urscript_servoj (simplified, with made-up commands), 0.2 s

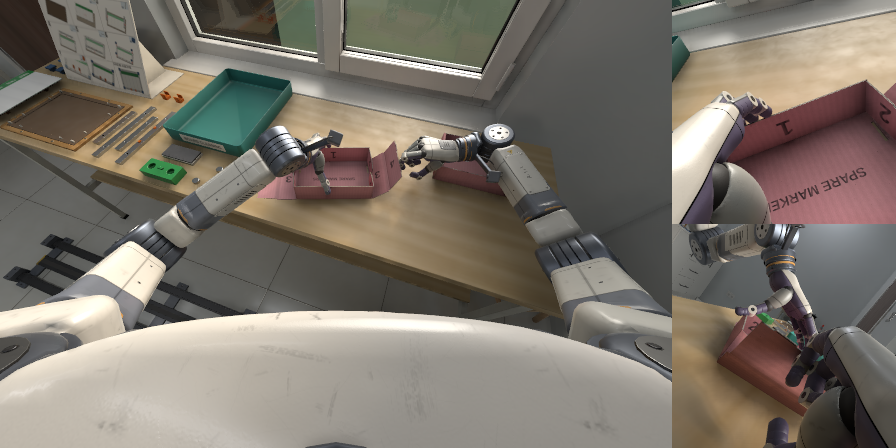R joints 40 39 -34 69 -54 82 93, 554 -189 38, -1 64 -77, -1 77 64, 17, tips 17 24 107, 17 69 107, 6 44 74, -10 40 66, -21 39 60. L joints 43 27 -53 110 26 -75 69, 562 21 44, 7 -37 -93, -100 -3 -6, 96, tips 17 36 107, 22 -125 111, 4 -129 109, -12 -129 106, -29 -119 90. Torso joints 552. Base. Head 0 60. Camera 115 0 517, 50 0 -87, 0 -100 0
right: servoj([0.6944, 0.6894, -0.5925, 1.1978, -0.9416, 1.4253, 1.6317])
right: rq_move(209)
right: set_thumb([0.017, 0.024, 0.107])
right: set_index([0.017, 0.069, 0.107])
right: set_middle([0.006, 0.044, 0.074])
right: set_ring([-0.010, 0.040, 0.066])
right: set_little([-0.021, 0.039, 0.060])
left: servoj([0.7584, 0.4682, -0.9254, 1.9250, 0.4461, -1.3177, 1.2128])
left: rq_move(0)
left: set_thumb([0.017, 0.036, 0.107])
left: set_index([0.022, -0.125, 0.111])
left: set_middle([0.004, -0.129, 0.109])
left: set_ring([-0.012, -0.129, 0.106])
left: set_little([-0.029, -0.119, 0.090])
set_torso([0.552])
set_base([0.000, 0.000, 0.0000])
set_head([0.0001, 1.0504])

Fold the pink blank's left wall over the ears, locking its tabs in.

right: servoj([0.6976, 0.6349, -0.5795, 1.2503, -0.9646, 1.3722, 1.6949])
right: set_index([0.017, 0.068, 0.108])
right: set_middle([0.006, 0.044, 0.075])
right: set_ring([-0.010, 0.040, 0.067])
left: servoj([0.7515, 0.4676, -0.9298, 1.9158, 0.4341, -1.3050, 1.2136])
left: set_thumb([0.015, 0.030, 0.111])
left: set_index([0.021, -0.123, 0.112])
left: set_middle([0.004, -0.128, 0.109])
left: set_ring([-0.012, -0.128, 0.107])
